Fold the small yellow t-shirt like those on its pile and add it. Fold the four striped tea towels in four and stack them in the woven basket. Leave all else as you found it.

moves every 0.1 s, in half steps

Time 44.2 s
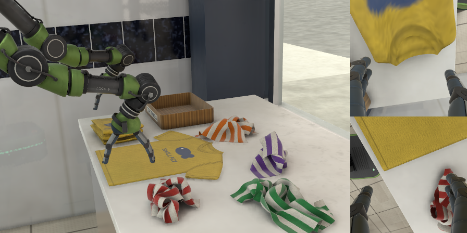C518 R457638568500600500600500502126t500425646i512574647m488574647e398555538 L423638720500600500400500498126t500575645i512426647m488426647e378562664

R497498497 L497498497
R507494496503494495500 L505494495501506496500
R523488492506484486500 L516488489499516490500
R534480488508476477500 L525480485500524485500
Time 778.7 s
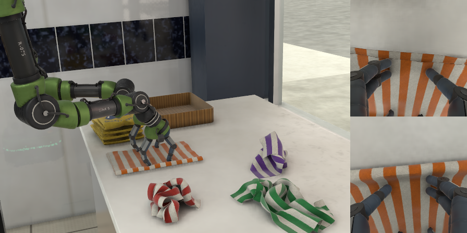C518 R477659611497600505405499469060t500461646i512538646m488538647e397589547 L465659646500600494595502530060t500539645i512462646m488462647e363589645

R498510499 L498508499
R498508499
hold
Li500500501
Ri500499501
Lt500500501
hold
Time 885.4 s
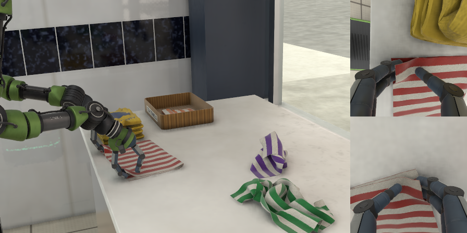C518 R455657586517598506403518481037t500473646i512527647m488526647e370585519 L427657647517598506590482540034t500526646i512476647m488473648e319583648

R491496498498500507500t500481499m500518499 L493496496498500507500t500520500i500480500m500483499
R491498498498500507500i500507499m500508499 L493498496498500507500t500510500i500489500m500493499
R491498498498500507500t500498500i500502500m500504500 L493498496498500507500m500498500
R491496498498500507500 L493496496498500507500t500501500i500498500
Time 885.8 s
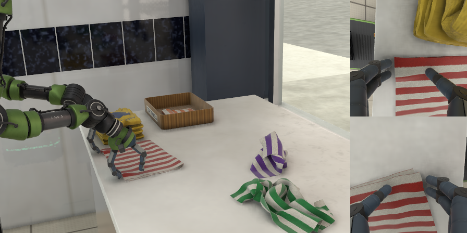C518 R454657586513599505403514481060t500460645i512538646m488538646e370585520 L426657647514599505591486540060t500539646i512462647m488462647e319583648

R491494498498500507500 L491494496498500507500
R491492498498500507500 L491490496498500507500
R491490498498500507500 L491490496498500507500
R491488498498500507500 L493490496498500507500
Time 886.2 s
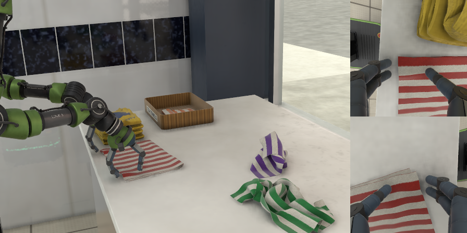C518 R453656585509599504402510481061t500460645i512538646m488538647e370585520 L424655646510599504591489540060t500539646i512462647m488462647e319583648

R491488498498500507500 L493490496498500507500
R491488498498500507500 L493488496498500507500
R491490498498500507500 L491488496498500507500
R491490498498500507500 L491488496498500507500
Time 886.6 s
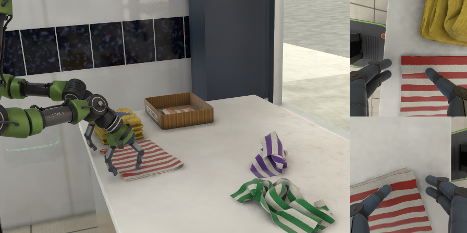C518 R451654585506600503402506481061t500460645i512538646m488538647e371585520 L423654646506600503591493540060t500539646i512462647m488462647e320583648

R491488498498500507500 L491488496495500505500
R491488498498500507500 L493488498497500505500
R491488498496500507500 L493490496498500507500
R491488498 L493490496498500507500
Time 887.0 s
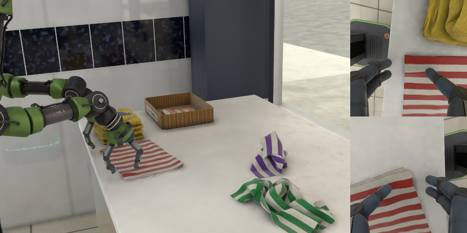C518 R450652585502600501402502481061t500460645i512538646m488538647e371585521 L422652645503600501592497540060t500539646i512462647m488462647e319583648

R493488498497500505500 L493488496498500507500
hold
R498496499499500502500
hold
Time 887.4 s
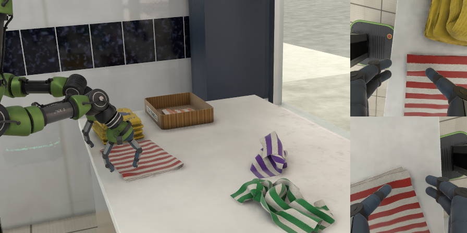C518 R449651585500600500402500481061t500460645i512538646m488538647e371586521 L421651645501600500592499540060t500539646i512462647m488462647e320584648

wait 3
L500500500
R501500502 L501500502
hold
hold
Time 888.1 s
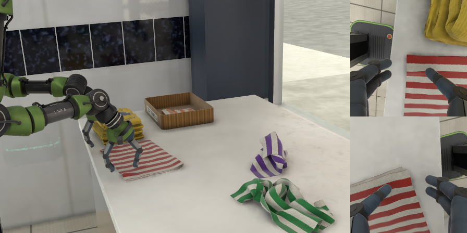C518 R450651585500600500402500481061t500460645i512538646m488538647e371586521 L421651645501600500592499540060t500539646i512462647m488462647e320584647

hold
R498498501
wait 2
R516500512498500507500 L514500504498498507500
R534502524495500512500 L530502510495496512500
R551504533494500516500 L546504514494494516500
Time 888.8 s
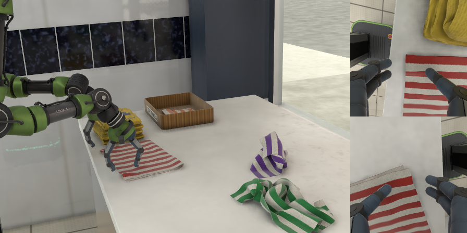C518 R451651586498600499402498481061t500460645i512538646m488538647e374587524 L423651646498600499591502541060t500539646i512462647m488462647e323585646

R556504536493500519500 L552506516493494519500
R558504537493500519500 L554506516493492521500
R557502538493500519500 L552504516493492521500
R557502538493502519500 L552504514495492520500
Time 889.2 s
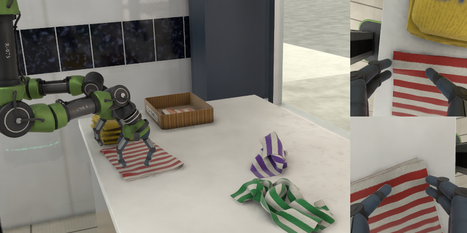C518 R460652592488599495403487481061t500460645i512538646m488538647e384589535 L431652648488599495589513544060t500539646i512462647m488462647e336588644

R553506535493502519500 L548506515495494518500
R541520526 L536520511496494514500
R526532518496500509500 L523532508
R511530509 L511530503499498504500
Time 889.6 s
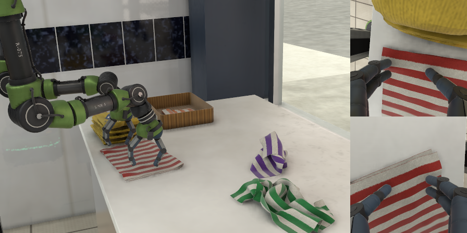C518 R467655597479597492404478483061t500460645i512538646m488538647e395589544 L437655650479598492586522547060t500539646i512462647m488462647e347589644

R503518503
hold
L498502499
Rt500501500 Lt500501500
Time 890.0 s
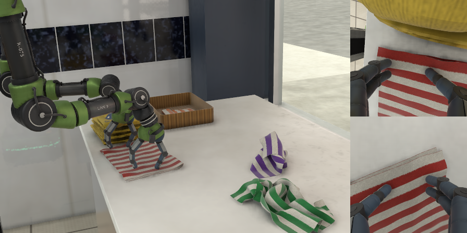C518 R467657597478597492404477482061t500460645i512538646m488538647e396589545 L438657650479597492586522547059t500538645i512462647m488462647e349589644

hold
Lt500501500
R502500499 L497502497
R516500504502500499500 L495502491496500499500t500502500
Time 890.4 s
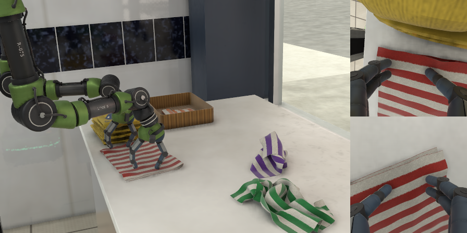C518 R468657597478597492404477482060t500461645i512538646m488538647e396589545 L438657650479597492586522547059t500538645i512462647m488462647e349589644

R533500507 L495502483494498500500
R549500511504500501500t500500501 L493504477491496498500
R557498511504500501500t500499501 L494504473491496498500
R558498515506500500500 L493504469491496498500
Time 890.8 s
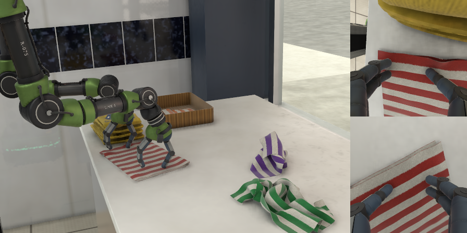C518 R475657599478597494404477482059t500462646i512538646m488538647e400589548 L438657647481597488585523548060t500539645i512462647m488462647e348589644

R556500515504500501500 L495504466491496498500t500501501
R555500518504500501500t500498500 L494504464489496499500
R555500520505500503500t500498500 L495504462489496499500
R556500522505500503500 L497504461489496499500
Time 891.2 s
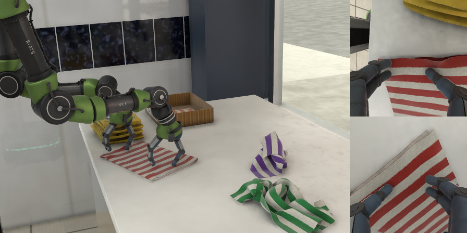C518 R484657602477597496404477481059t500462646i512538646m488538647e408587552 L438657642483597484584523549060t500539645i512462647m488462647e347589644

R555500524507500502500t500497500 L498504457489496499500
R551498527 L500504454487496497500
R548498530506500500500t500497500 L497504453487496497500
R542498538507502502500t500497500 L490504451487496497500
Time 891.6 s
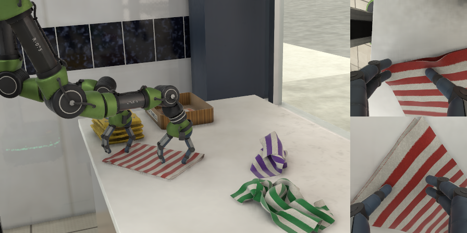C518 R492657606476597499405477481060t500461646i512538646m488538647e416585556 L438657635485596478584524549060t500539645i512462647m488462647e346589644

R535500544507502502500 L485504448485494498500t500502501
R527500551507500502500 L480504445485494500500
R520500555507500502500 L480504443485494500500
R512498557507500502500 L479504441485494500500t500502500
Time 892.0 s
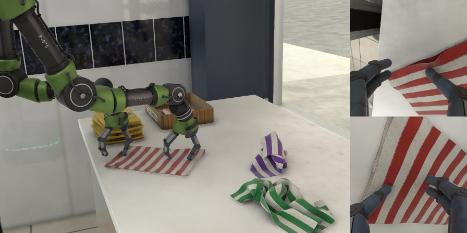C518 R496657614475597503405476480061t500460645i512538646m488538647e422581561 L436656627488595472583526550060t500539646i512462647m488462647e344589645

R506500559507500502500t500499500 L483506440483494499500
R500500560507500504500 L487506441483494499500
R496500559509500504500 L491504440483494499500
R492500558 L495504439484494501500
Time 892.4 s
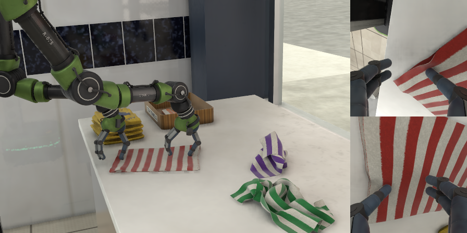C518 R497657623474596507405475479060t500460645i512538646m488538647e427578566 L435656618491593464581528551060t500539645i512462647m488462647e342589646

R489500557509500502500 L500504440484494501500
R485500556507500502500 L504504441484496501500
R482500553507500504500 L507504444485496498500
R484500540t500499500 L504506457
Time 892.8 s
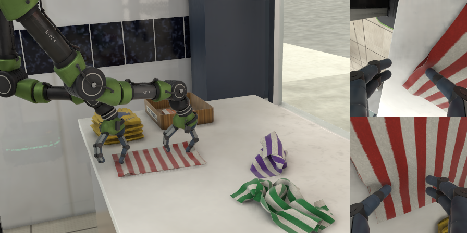C518 R495657632472596510406475479061t500460645i512538646m488538647e428576570 L436656609493590457581531551060t500539645i512462647m488462647e343589646

L501506475492498500500
hold
R497500503502500499500t500500501
R498500501
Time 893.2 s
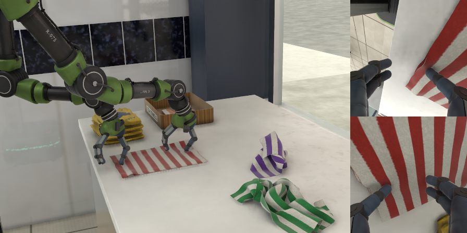C518 R494657634472595511406475478060t500461645i512538646m488538647e429575572 L436656607494589455580531551060t500539645i512462647m488462647e343589646

hold
hold
R496478487501496496500 L502484508508502500500
R493460475499494490500t500499500 L508466523516504498500
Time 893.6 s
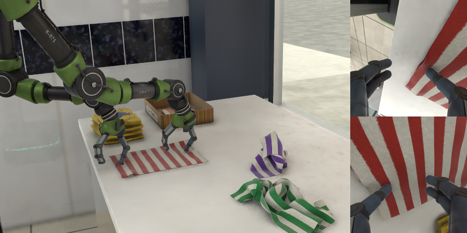C518 R494656634473596511405476478060t500461646i512538646m488538647e428576571 L437655608493590456580531551061t500540646i512462647m488462647e343589646

R490456459498492486500 L521462538519506495500
R486466452498492486500t500500499 L533470549519508495500t500499500
R485482446499492488500 L541486557519508495500
R486492444499492490500 L548494561519510495500
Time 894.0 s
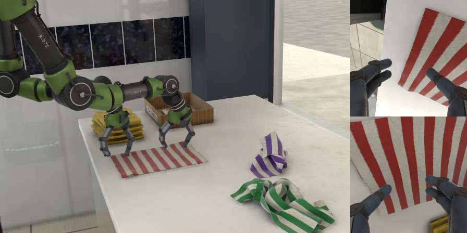C518 R492651627480598510405483474060t500461645i512538646m488538647e420581564 L442651616495594466583523550061t500540646i512462647m488462647e345589645

R488498443497494490500 L551500562519510495500
R488500443497494490500 L552500564519510495500
R486500444497494488500 L549502563519510495500
R484500444497492488500 L551500562519510493500
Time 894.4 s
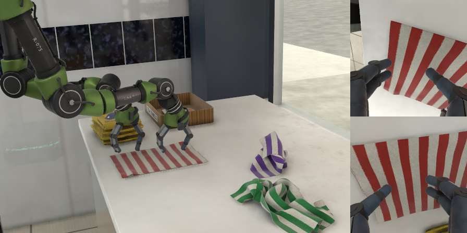C518 R491651618485599508405488471060t500461645i512538646m488538647e414585558 L450652626495597476586516548061t500540646i512462647m488462647e351590644

R481504447499494488500 L554506558517512493500
R476508453499494488500 L558510552517512493500
R472514458499494488500 L561516547519514493500
R468518461497494488500 L563518545519514493500
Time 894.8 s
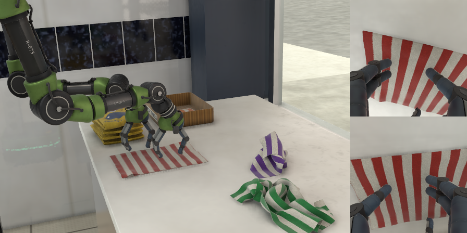C518 R487652611491599506406494467060t500461645i512538646m488538647e407587552 L459653634497599485590509543061t500540646i512462647m488462647e358589643

R466520462497494488500 L564520544519514493500
R467518466497494490500 L560518541517514495500
R476512474498496492500 L544512529513510496500
L526506518
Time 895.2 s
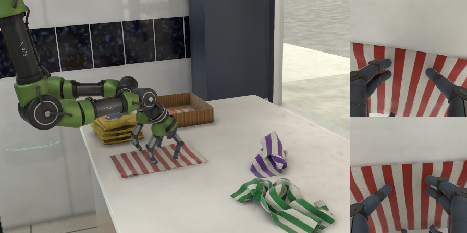C518 R483655605496600505406498465060t500461645i512538646m488538647e400589547 L468656641499600494593503537061t500540646i512462647m488462647e366589643

hold
hold
hold
hold
R494506500 L495500505501500498500
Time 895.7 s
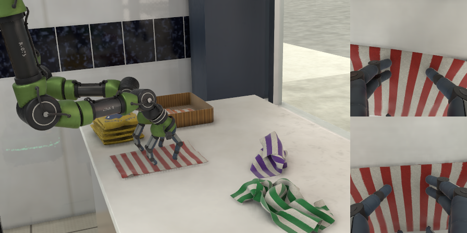C518 R483655605497600505406499465060t500461645i512538646m488538647e399589546 L469656641500600495593502536061t500540646i512462647m488462647e367588643

R489512499 L494504510501500496500
R489514499 L494504510
R491508498501500498500
hold
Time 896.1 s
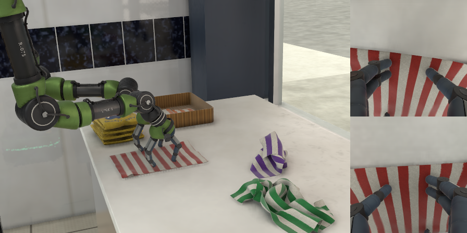C518 R482657605497600505406499465060t500461645i512538646m488538647e398589546 L469657643501600495593501536061t500540646i512462647m488462647e366589643

hold
hold
hold
R498500501 L498500501
R500504500 L498504501
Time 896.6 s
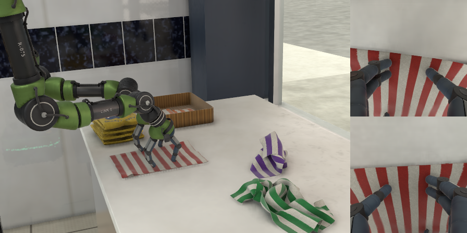C518 R482657605498600505406500465060t500461645i512538646m488538647e397589545 L469657643501600495593501536061t500540646i512462647m488462647e366589643

R500508500 L498508501
R500510500 L498510501
R499512498498500501500 L500512500
R498512499 L500512500
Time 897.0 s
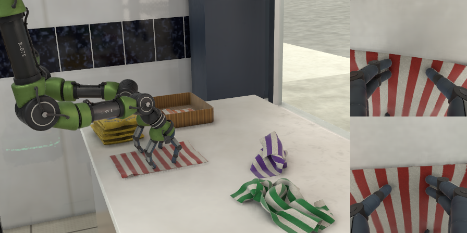C518 R482659605497600505406499465060t500461645i512538646m488538647e398589546 L469659643501600495593501536060t500540646i512462647m488462647e366589643

R498512499 L498512501
R498498499500500500500 L498498499
hold
hold
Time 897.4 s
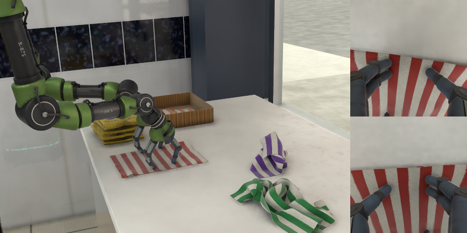C518 R482659605497600504406499465060t500460645i512538646m488538647e398589546 L469659643501600495593501536060t500539646i512462646m488462647e366588643

Rt500501501i500501501
hold
hold
R498500501
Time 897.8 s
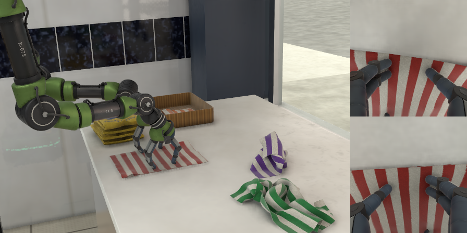C518 R482659605497600504406499465060t500461646i512538647m488538647e398589546 L469659643501600495593501536060t500539646i512462647m488462647e366589643

R498502501 L498502501
R498504501t500500499 L498504501
L498506501
R498504501t500499499 L498508499
hold
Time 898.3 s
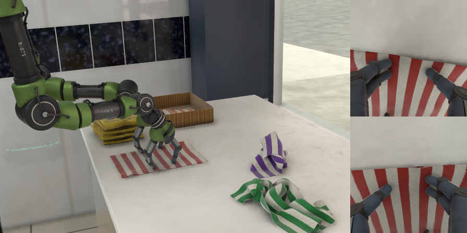C518 R482659605497600504406499465060t500461645i512538647m488538647e398589546 L469659643502600495593500536060t500539646i512462646m488462647e366588643

R498506501
L498506501
Rt500500501
hold
Li500501501
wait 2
Rt500505500i500495500m500495500 Lt500495500i500505500m500505500
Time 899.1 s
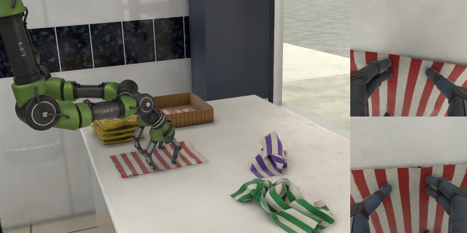C518 R482659605497600504406499465060t500461646i512538646m488538647e398589546 L469659643501600495593501536060t500539646i512461647m488462647e367588643

R498504501
Rt500505500m500495500 L498504499t500495500m500505500
Rt500505500i500495500m500495500 Lt500495500i500505500m500505500
Rt500505500i500495500m500495500 Lt500495500i500505500m500505500
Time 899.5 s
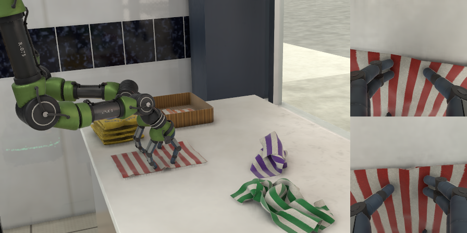C518 R482659605497600504406499465050t500466646i512534646m488532647e398589546 L469659643502600495593500536050t500534645i512466646m488468647e367588643

Rt500505500m500495500 Lt500495500m500505500
Rt500505500i500496501m500495500 L496506499t500495500i500505500m500505500
R498506499t500505500i500496501m500495500 Lt500495500m500505500
Rt500505500i500495500m500495500 Lt500495500i500504500m500505500
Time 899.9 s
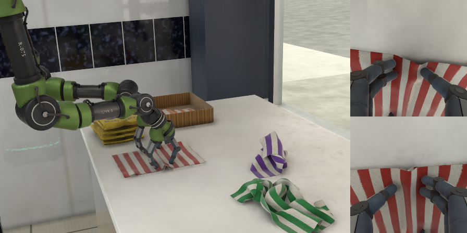C518 R482659605497600504406499465040t500471646i512531647m488526647e398589546 L469659643502600495593500536041t500529645i512470646m488473647e367588643

Rt500505500i500495500m500495500 Lt500495500i500504500m500505500
R498504499t500505500i500495500m500495500 L498504501t500495500i500504500m500505500
Rt500505500i500496500m500495500 Lt500495500i500504501m500505500
Rt500505500i500496500m500495500 L498506501t500495500i500504501m500505500
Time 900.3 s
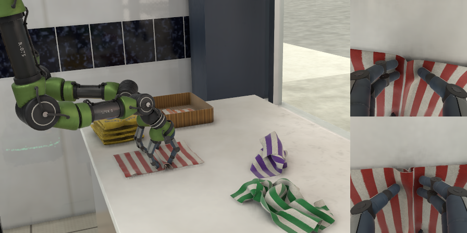C518 R482659605497600504406499465030t500477645i512526646m488521647e398589546 L469659643502600495593500536031t500524645i512474646m488478647e367588643

R498506499t500505500i500496500m500495500 Lt500496500i500504500m500505500
Rt500505500i500496500m500495500 Lt500496500i500505500m500505500
Rt500505500i500496501m500495500 L496504499t500496500m500505500
Ri500496501m500494500 Lt500496501i500504501m500505500
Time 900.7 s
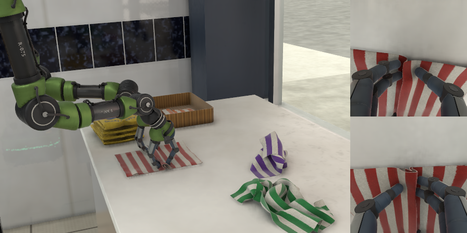C518 R482659605498600505406499465019t500483645i512522646m488516647e398589546 L469659643502600495593500536021t500519645i512478646m488483647e367588643

Rt500504501i500496501m500494500 Lt500496501i500504501m500505500
Rt500504500i500496500m500494499 L498506501t500496501i500504501m500506500
R498504499t500505500i500496500m500494499 Lt500495500i500505500m500506500
Rt500506500i500495500m500494500 Lt500494500i500505500m500506500
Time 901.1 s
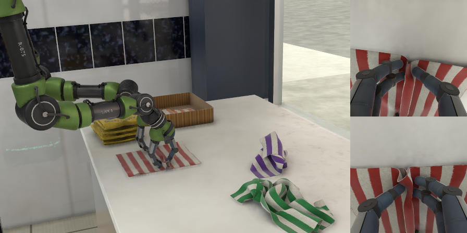C518 R482659605498600505406499465011t500486646i512518646m488510647e398589546 L469659643502600495593500536011t500514646i512482647m488489647e367588643

Rm500495500 L496506499t500494500i500505500m500506500
R498506499t500501500i500495500m500494500 Lt500497500i500505500m500506500
Rt500500499i500495500m500492499 Lt500500499i500506500m500507499
Ri500495500 L496506499i500506499m500503498
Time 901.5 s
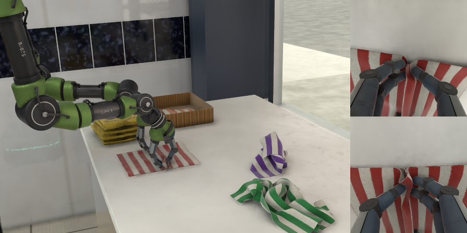C518 R482659605498600505406499465008t500486646i512515647m488507648e398589546 L469659643502600495593500536008t500514646i512486647m488492648e367588643

Ri500495500m500497499 Li500507499
R499506498i500495500
R499504498i500494500 Lt500499500i500506500
Rt500504499i500497499m500494498 Li500505500m500501500
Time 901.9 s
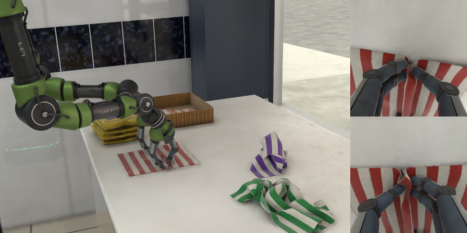C518 R482659605497600504406499465007t500485646i512511647m488507648e398589546 L469659643502600495593500536006t500514646i512491647m488492647e367588643

Rt500514494i500491496m500487494 Li500506500
R499506498t500522489i500485492m500481490 Li500506500
Rt500525487i500483492m500479489 Li500506500
Rt500522488 Li500506500
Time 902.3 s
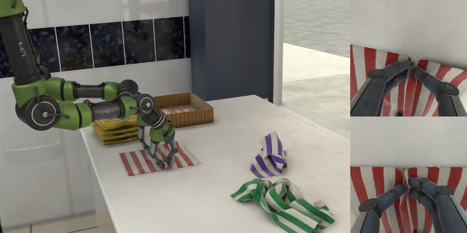C518 R482659605497600505406499465000t500488644i512506644m488505647e398589546 L469659643502600495593500536004t500515646i512495647m488492647e367588643

R498504499 Lt500491497i500506497m500507497
Lt500482492i500512493m500514494
R498506499 Lt500474486i500518489m500520490
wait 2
L496506501
hold
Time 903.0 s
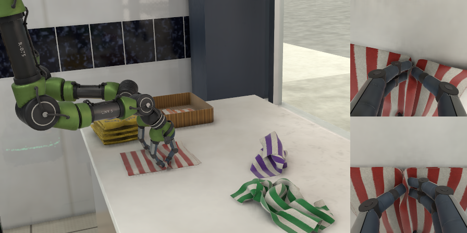C518 R482659605497600505406499465000t500488644i512506644m488505647e398589546 L469659643502600495593500536000t500512645i512497646m488493646e367588643

hold
hold
R498504499
L496508501
R498506499
L496506501i500517491
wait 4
R498504499
hold
hold
R498506499
hold
hold
hold
R498504499
L496508501
R498506499
L496506501
hold
hold
hold
R498504499
hold
hold
hold
R498486499 L496488501
R498468499 L496470501
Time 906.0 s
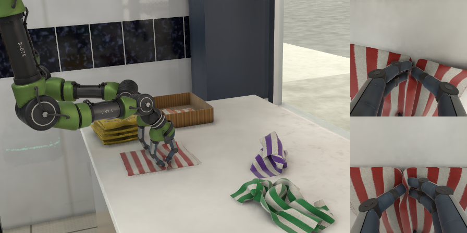C518 R482659605497600505406499465000t500488644i512506644m488505647e398589546 L469658643501600495593501536000t500512645i512497646m488494646e367589643

R498452501 L496454501
R496442501 L496444499t500477488
R496438499 L496440499500498500500
R496438499499500498500 L496438499
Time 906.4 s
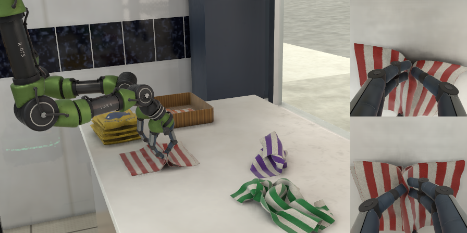C518 R482650605497600505406499465000t500489644i512506644m488505647e397589545 L469650643502600495593500537000t500512645i512496646m488494646e365589643

R498438501499502498500 L498438499
R500438500501502498500 L499438498501498498500
R500438500501502496500 L499440498
R500438500501502496500 L499440498501498496500
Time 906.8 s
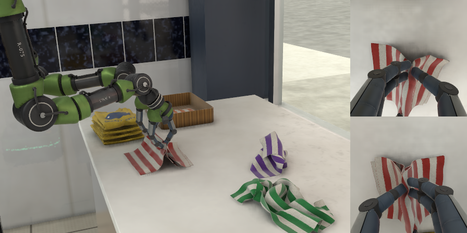C518 R482641605499600505406501466000t500489644i512506644m488505647e396589545 L469641643503600495593499538000t500512645i512496646m488494646e365589643

R498438501501502496500 L498438499501498496500
R498438501 L498438501501498496500
R498438501503502497500 L498438501503498497500
R498440501501502498500 L498438501503498497500
